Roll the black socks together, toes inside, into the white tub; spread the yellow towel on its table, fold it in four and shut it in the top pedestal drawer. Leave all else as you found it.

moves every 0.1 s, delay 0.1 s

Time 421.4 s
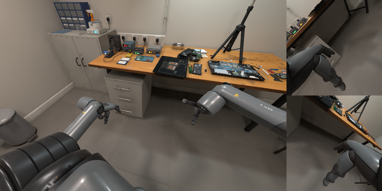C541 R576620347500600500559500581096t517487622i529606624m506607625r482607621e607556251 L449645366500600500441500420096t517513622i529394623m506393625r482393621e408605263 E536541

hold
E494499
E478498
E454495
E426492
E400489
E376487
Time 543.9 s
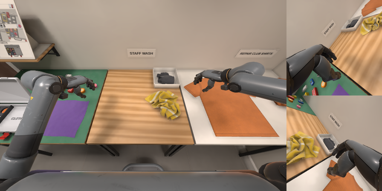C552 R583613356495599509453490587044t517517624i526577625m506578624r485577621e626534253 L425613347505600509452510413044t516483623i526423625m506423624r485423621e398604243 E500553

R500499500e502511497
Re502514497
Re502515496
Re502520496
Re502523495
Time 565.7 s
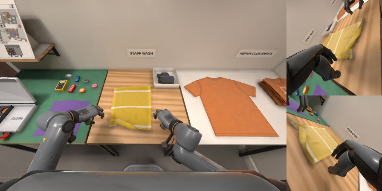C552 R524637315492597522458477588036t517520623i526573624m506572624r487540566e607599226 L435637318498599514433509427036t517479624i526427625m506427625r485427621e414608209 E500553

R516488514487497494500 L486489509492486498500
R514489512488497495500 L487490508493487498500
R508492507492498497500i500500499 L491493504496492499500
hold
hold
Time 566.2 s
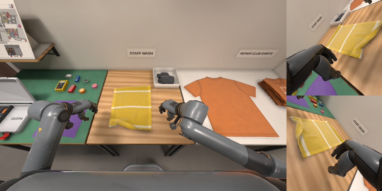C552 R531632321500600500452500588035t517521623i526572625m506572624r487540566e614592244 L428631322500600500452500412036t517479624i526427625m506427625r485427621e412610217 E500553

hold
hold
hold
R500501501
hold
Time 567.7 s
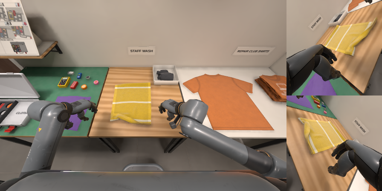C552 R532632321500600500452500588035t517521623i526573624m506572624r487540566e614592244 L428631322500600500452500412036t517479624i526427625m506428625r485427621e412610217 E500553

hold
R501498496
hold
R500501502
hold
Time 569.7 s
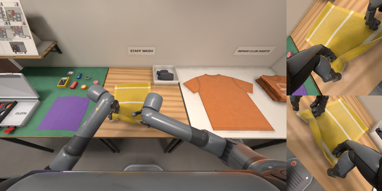C552 R506648318510591460478541589051t517513623i527581624m506581624r487540566e584609270 L455648329490591460477459412051t516487624i527420625m506420625r484419621e419616249 E500553

R503500485 L497500474
R503500485 L498500473
R503500485 L498500474
R503500485 L497500474
R503500485 L497500474
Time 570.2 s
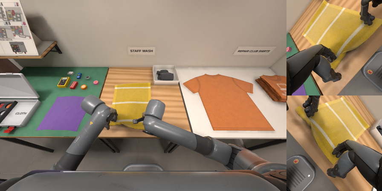C552 R508648309509591461478540589051t517513623i527581624m506581624r487540566e587610264 L454648315490592461477460411051t516487624i527420625m506419625r484419621e417616235 E500553

R503499485 L498500474
R504496486 L497496475
R505491488e507497497 L495491479
R508481495 L492481489
R512473503501499500500t500502500i500497500m500498500 L488473501501501500500t500498500i500502500m500502499r500502500
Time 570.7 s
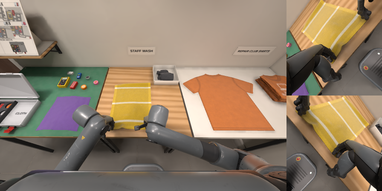C552 R510645302509591461478540589051t517513623i527581624m506581624r487540566e590609260 L451645302490592461477460411051t516487624i527420625m506420625r484419621e414612222 E500553

R519474514505497502500t500505500i500498500 L480474514505503499500t501495500r501506500e497500506
R525479523510495503500t500503500 L473480524509505497500t500498500m500503500r500502500
R529485529513494504500 L469485531513506496500t500498500i500501500m500501500r500503500
R531489532514493505500t501509499i500495500m500496499r500501499 L467489534514507496500t501490499i500506500m500503500r500504500
R529492531514493504500t500501500i500498500m500498500r500500501 L469491533514507496500t500498500i500502500r500502500
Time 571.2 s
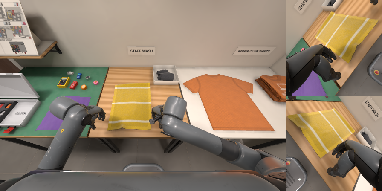C552 R524633315506598479468522592044t517518623i526578624m506578624r487540566e604600256 L436633316493598479466478409043t517482624i526423625m506422624r485424621e411611223 E500553

R525493527512494504500t500503500i500496500m500496500r500500501 L473493529512506496500t500497500i500505500m500505500r500503500
R515496516507497502500i500496501m500496501r500500501 L484496516507503497500t500493499i500505500m500503500
Rt500507500i500497500m500497500r500500499 L495499505t501481496i499511498m500505499
Rt502520496i499491499m500492498r500500497 Lt500499500i500501500m500501500
Rt500501500i500497500m500498500r500500499 L500500499501500501500t500507501
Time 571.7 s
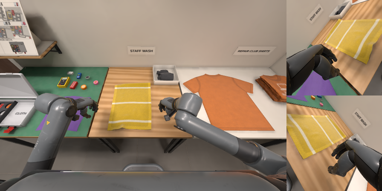C552 R531631323504599491462510592033t517523623i526573625m506573624r487540566e610595252 L429631324497599490460490409022t517469622i525432624m506428624r485427621e409611225 E500553

Rt500494501i500501500m500500501r500500501
Rt499489502
Li500499500
Rm500501500
hold
L501501500
hold
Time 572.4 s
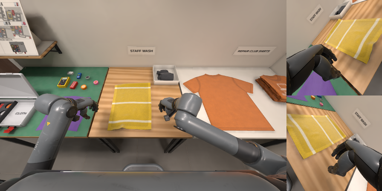C552 R531631323504599491462510592035t517521624i526573624m506573625r487540567e610596252 L429631324496600491460490409035t517479623i526428625m506428624r485427621e409611224 E500553

hold
hold
R486506494502504501500 L515506493502496499500
R471513487504508502500 L530512485504492499500
R462516482506509502500 L540515480506490499500
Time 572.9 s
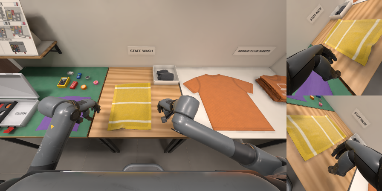C552 R527633321503600492466508594035t517521624i526573624m506573625r487540567e609597251 L434634322497600493464492407035t517479623i526428625m506427624r485427621e411611221 E500553

R459517480507510501500 L543517479506489498500
R460516482506510502500 L541516481506489498500
R466514485505509502500 L535513485505491498500
R480508491503505501500 L521508491503495499500
hold
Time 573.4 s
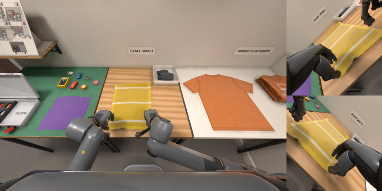C552 R507641313500600503483497598035t517521624i526573624m506573625r487540567e592611248 L455641313501600503482503402035t517479623i526428625m506427624r485427621e427611204 E500553

hold
hold
R500500500
hold
L500499500
hold
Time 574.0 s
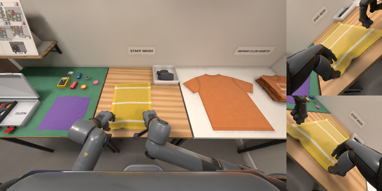C552 R506641313499600503483497598035t517521624i526573624m506573625r487540567e590612248 L455642312501600503482503402035t517479623i526428625m506427624r485427621e429610203 E500553

R500499500
hold
hold
hold
R500510500e503498500 L499510500
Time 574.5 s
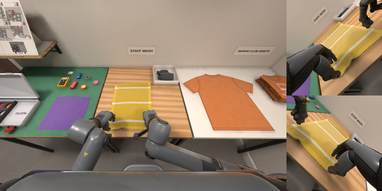C552 R506641313499600503483497598035t517521624i526573624m506573625r487540567e590612248 L455641312500600503482503402035t517479623i526428625m506427624r485427621e429610203 E500553

R500520500e504498498 L499519500
R500520500 L500520500
R500516500 L500516500
R500514500 L500514500
R501512500t500502500i500498500m500497500 L500512500t500497500i500502500m500502500r500503500
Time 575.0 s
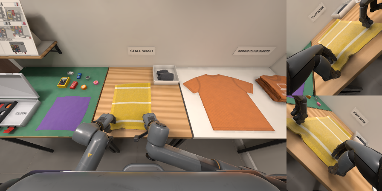C552 R506650313500600503483497598035t517521624i526573624m506573625r487540567e591612247 L455650312500600503482503402035t517479623i526428625m506427624r485427621e429610201 E500553

R500507500t500504500i500499500m500498500 L501507500t500496500m500501500
R500503501t501513497i500495499m500494498r500500498 L501502501t501487498i499507499m500503500r500505500
R500502502t502524493i499488497m500488496r500500497 L500502502t502475493i499514497m500507498r500505500
R500502502t503531488i499483496m500484494 L500502502t503469488i499518495m500510497r500505500
R500502502r500500497 L500502502t502476490i499515495m500510497r500504500
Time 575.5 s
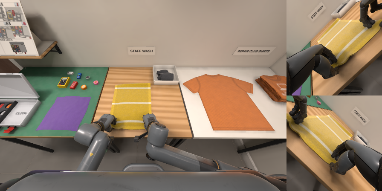C552 R506652314499600503483497598002t518543618i525562622m506561621r487540564e591612246 L455652313501600503482503402004t519457619i525439622m506435623r486434621e430610202 E500553

R500501502t502515494i499490497m500491497r500500497 L501501502i499511497m500507499r500505500
R500500502i499490498 Lt502487494i499512496m500506499
R500500503t501512495i499490497m500492498r500500497 L500501502t502486494i499513496m500506499r500504500
R500501503t502513494i499489497m500491497 L500501503t502485494i499514495m500506498r500503500
R499501503t502515493i499488496m500490497r500500497 L501501503i499515495m500506498r500503500
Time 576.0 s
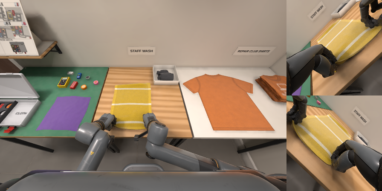C552 R506652315499600503483497598000t518547618i525559623m506557621r487540560e591612247 L455652314501600503482503402000t518454618i525440623m506439623r486439621e430610203 E500553

R499501503t502516493r500501498 Lt503484493m500507498r500503500
R500501503t502517492i499488496m500490496r500501498 L500502503i499516494
R500501503t502518492i499488496m500490496 L500502503t503483492m500508498r500502500
R500501503m500489495r500501499 L500502503i499516494r500502500
R500501502t502516492i499488496 Li499517494
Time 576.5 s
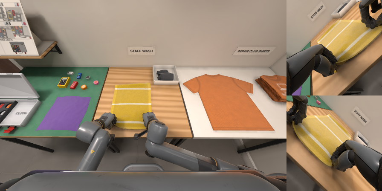C552 R506652316499600503483497598000t518549618i524556623m506554622r487541557e590612248 L455652316501600503482503402000t518454619i525440624m506441623r487443621e430611204 E500553

Rt503517491m500489495r500501499 L500502501t503482491m500508497r500502500
Ri499487495r500501499 Lt503481491i499517493
Rt503518491 Li499517493m500509497
Ri499487494m500489494 Lr500501500
R500500500t502511495i499490496m500493496r500499502 Lt503480490r500501500
R500498500t500496502i500498500m500501500r500499505 Li499518493
R500497500t499485504i500505501m500507502r500498509 Lm500509496r500501500
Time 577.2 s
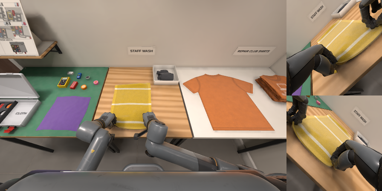C552 R506652316499600503483497598000t518549619i524556624m506553623r487542557e590612248 L455652316501600503482503402000t517454619i525441624m506441624r487445621e430611205 E500553

R500496500t499484504i500504500r500498508
R500496499t499481503i501507500m500511502r500499505 Lt504479490i499518492m500510496r500501500
R500495499t499493501i500502500m500503500r500500502
R500496499501500500500t500493501i501506501m500506500r500500501 Lr500501500
R500496499501499500500t500498500i500503500m500502500 Li498519492
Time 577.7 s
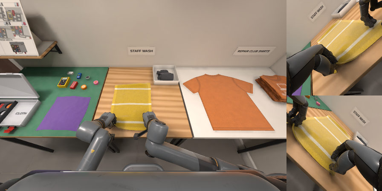C552 R506649315499600504483496598017t517529624i525563624m506563624r487540566e590612248 L455652316501600503482503402000t517454620i525442625m506441625r487447621e430611205 E500553

R500496499501499500500t500494500i501507500m500507500
R501496499t500499500i500502500m500502500 Lt504479489
R501496498t500494500i501506500m500506500 Lr500501500
R500496499501499500500t500498500i500502500m500502500
R500497499t500493500i501507500m500507500
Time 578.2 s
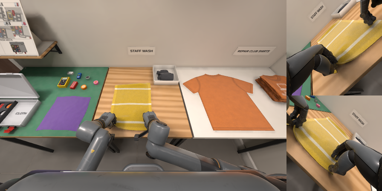C552 R506647314499600505482495598030t517523624i526570624m506570625r487540567e591612247 L455652316501600503482503402000t517454620i525442625m506441625r487448621e430611205 E500553

R500497499
hold
Lt504478489
Rt500499500
hold
Lm500511495
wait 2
R500500502
hold
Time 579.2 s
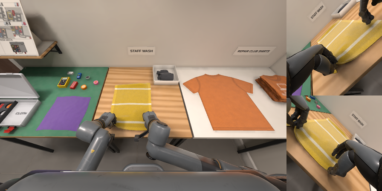C552 R506646314499600506481494598041t517518624i526575625m506575625r487540567e591612247 L455652316501600503482503402000t517454620i525441625m506441625r487448621e430611205 E500553

hold
hold
R500507498501504501500e499501498
R500513497501507501500
R500515498501506500500
R500514499t500502500i500498500m500498500
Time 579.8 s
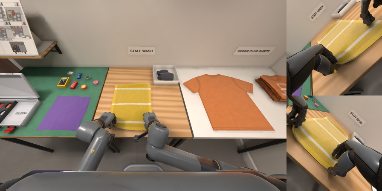C552 R506649314499600507487493599041t517518624i526575625m506575625r487540567e591612246 L455651316501600503482503402000t517454620i525441625m506441625r487448621e430611205 E500553

R500509501t501505500
R500504503t500503500
Rt501506500i500498500m500498500 Li498520491
R501504504t502519496i499492499m500492498r500500498
R501504505t503532491i499486497m500486496r500500497
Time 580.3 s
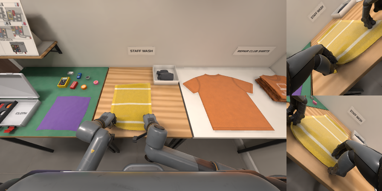C552 R506652314499600507489493599039t516518624i526573625m506573624r487540567e590613246 L455652316501600504482504402000t517454620i525441625m506441625r487448621e430611205 E500553

Rt504533489i499484496m500484495
R500502503t503523491i499486496m500487496r500500497
R500502503t502513495i499489497m500490497r500500497
R500501503t502514494i499489497m500490497
R500501503t502515494i499488497m500490497r500500497
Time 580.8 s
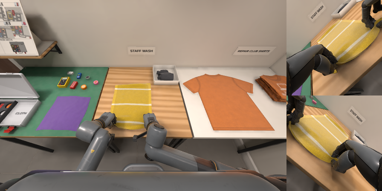C552 R506652315499600507489493599001t518544618i525561623m506561622r487540562e590613246 L455651316501600504482504402000t517454620i525441625m506441625r487448621e430611205 E500553

R500502504t502517493i499487496m500489496
R500502504t502518492i499486495m500488495r500501497
R500502504t502519492i499486495m500487495
Rt502519491i499485495r500501498
R500502503r500501498
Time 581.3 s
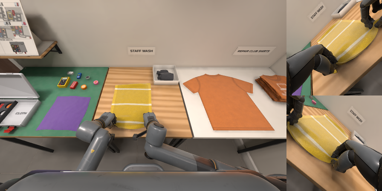C552 R506652317499600508489492599000t518544619i525560624m506559623r487541558e589613247 L455651316501600504482504402000t517454620i525441625m506441625r487448621e430611205 E500553

R500503504t503520491i499484495m500486494r500501499
R500503503t503521490i499484494r500501499
hold
Rt503523489i499484493m500486493r500501500
hold
R500503501e502498503
Re508493514
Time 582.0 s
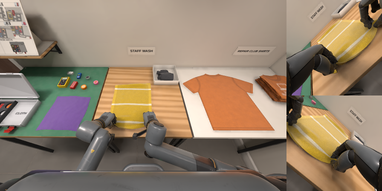C552 R506652318499600508489492599000t518543620i525559624m506558624r486543557e589613248 L455651316501600504482504402000t517454620i525441625m506441625r487448621e430611205 E500553

Re513488526
Re514485531
Re513483532
Re511481531
R500499503e509481530 L500500502
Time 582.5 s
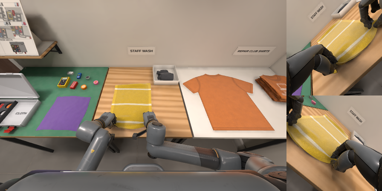C552 R506652318499600508489492599000t518543620i525559624m506558624r486543557e596605263 L455651316501600504482504402000t517454620i525441625m506441625r487448621e430611205 E500553

R501486511496499499500e505484526 L500487510498500500500
R501471520494498499500e502486524 L499471519496500500500
R500459525493497499500m500485493e499485526 L499459526495501501500
R499455528493496499500e497483528 L499456530495502501500
R499458533492495499500 L500459536494503501500e502513568
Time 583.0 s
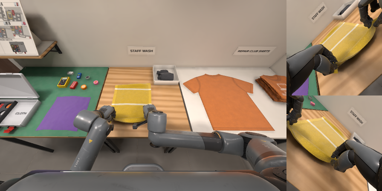C552 R506641324500600501486499599000t518543620i525560624m506558624r486543557e597598274 L455641323500600499482499402000t517454620i525441625m506441625r487448621e429616217 E500553

R500463538492494498500i499483494 L500465541493504502500
R500469544492493498500 L500470546492505502500
R500476547491494498500i499483493 L499475549492506502500
R499485549491495498500t503524488i499483493m500485492 L499484552491505502500
R500495550490496498500 L499495553490504503500
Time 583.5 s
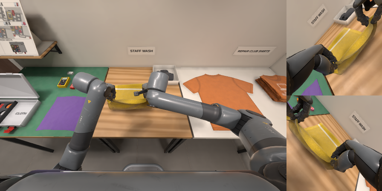C552 R506622348505599484475517595000t518542621i525559625m506557624r486543557e589586294 L455622348495599483473483405000t517454620i525442625m506441625r487448621e430616265 E500553

R500508550489498498500 L500507553490502503500
R500518549489499497500 L500517552490501503500
R500524545490500497500 L499524549491500503500
R500527540491500497500t503525488i499483493 L499527543492500504500m500511495
R501527531493500497500 L499527532493500503500
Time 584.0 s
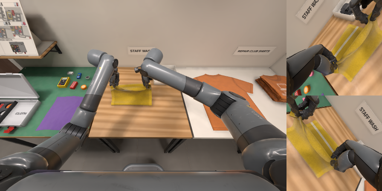C552 R506627371510593465473536589000t519542621i525559625m506557624r486543557e575580304 L455627372490593465471464411000t517454620i525442625m506442625r487448621e433604287 E500553

R501527522495500497500 L500526523495500502500
R501528516495501498500i499482493 L500527518496500502500t504478488
R501527514496501498500t503526487 L500527515496500502500
R501521510497500498500 L500522510497500502500
R501514506 L500514507
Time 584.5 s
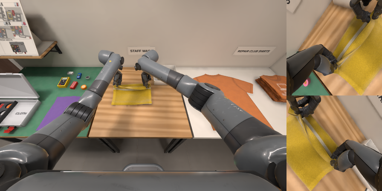C552 R507641384513588453475548584000t519542621i525559625m506557624r486543557e554575310 L455641385486587453473451417000t517454620i524442625m506442625r487448621e439591301 E500553

R501510504499500499500 L500510505500500501500
R499512500498499499500e476490502 L500509504499500501500
R498518495496499499500e466484501 L500509504
R501508504499501499500e462481496 L499509504499500500500t504478489i498519492
R503495510503501500500t501518492i499487495m500489495r500499502e474487497 Lt502486494i499514495m500508497r500499500
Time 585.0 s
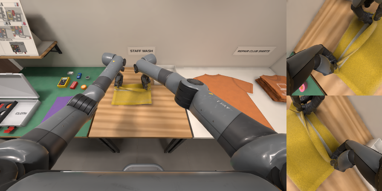C552 R506650384515584448474554580000t519542622i525559625m506557624r486543557e539570310 L455647389484586451474449418000t517454620i524442625m506442625r487448621e443585305 E500553

R502494506t499502499i500497498m500498499r500497506e491495498 Lt500502500i500504498m500502499r499494500
Rt498491502i500502500m500504501r500499506 L501500500t500513503i500497500m500497500r499493499
Rt498490502i500503500m500505500r500499506 Lt500515503r499492500
Rt498489502r500500505 Lt500514503i500496500m500496500
R500501500t499495501r500499504 Lt500505501
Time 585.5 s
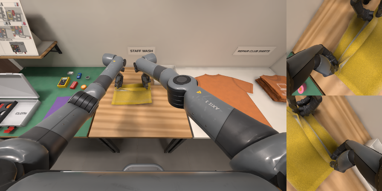C552 R507648387515586450475552582008t517536623i525560625m506560625r487541563e532567310 L454649389484585450474448419006t517463623i525440625m506440625r486441620e444583307 E500553

Rt500499500
Rt500498500i500503500m500503500 Lt500501499i500497500m500497500r500497500
Lr500496500
Lt500502500
hold
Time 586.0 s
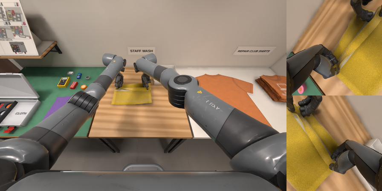C552 R507649387515586450475552582018t516530624i525564625m506564624r487540567e533567310 L454649389484585450474448419016t517470623i525437624m506437624r486437621e445584307 E500553

Rt500497500i500503500m500503500 Lt500504500i500496500m500495500r500497500
hold
Lt500503500m500495500
Lm500496501r500499500
R499499502501501500500
